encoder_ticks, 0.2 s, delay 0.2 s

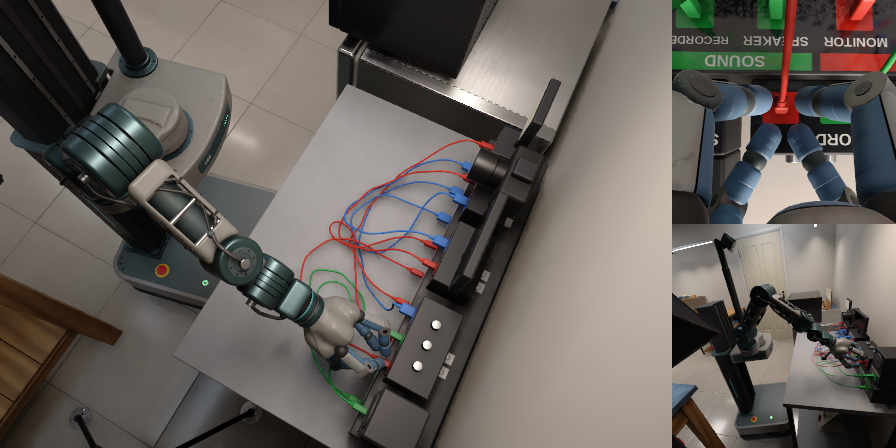R joints 89 -68 33 104 -8 -9 -53, 640 -336 131, 78 -15 -60, 55 62 56, 24, tips 0 -26 155, 24 0 156, 0 17 154, -17 0 154. Torso joints 559. Base. Camera 587 -470 1035, -9 37 -93, 96 27 2
3060,1274,2422,3228,1954,1946,1449,24,0,-26,155,24,0,156,0,17,154,-17,0,154,559,0,0,2048

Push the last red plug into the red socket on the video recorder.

3135,1210,2283,3377,1948,1949,1442,69,0,-45,157,45,0,157,0,44,158,-44,0,158,559,0,0,2048
